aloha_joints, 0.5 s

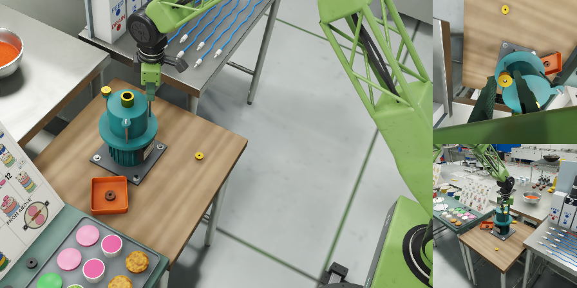R joints 4 42 98 0 40 -34, 886 -57 234, 0 0 -100, -51 86 0, 34. Torso joints 681. Base. Camera 417 723 1190, 19 -59 -78, -88 -45 12
[0.069, 0.738, 1.712, -0.001, 0.690, -0.602, 0.33, 0.681, 0.000, 0.000, 0.000]

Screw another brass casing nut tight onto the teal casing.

[0.069, 0.739, 1.710, -0.001, 0.694, -1.405, 0.33, 0.681, 0.000, 0.000, 0.000]
